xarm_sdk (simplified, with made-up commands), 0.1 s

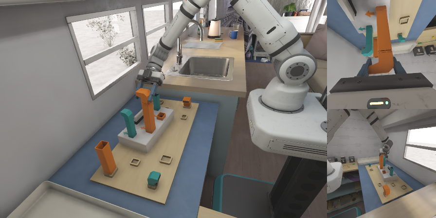R 620 136 259, 13 75 -65, -99 17 0, 58. Camera 315 735 628, 28 -79 -55, -95 -30 -6
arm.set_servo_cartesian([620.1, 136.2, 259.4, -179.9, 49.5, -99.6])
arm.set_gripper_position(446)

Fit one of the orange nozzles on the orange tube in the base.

arm.set_servo_cartesian([620.7, 138.4, 242.4, -179.7, 48.4, -99.4])
arm.set_gripper_position(370)
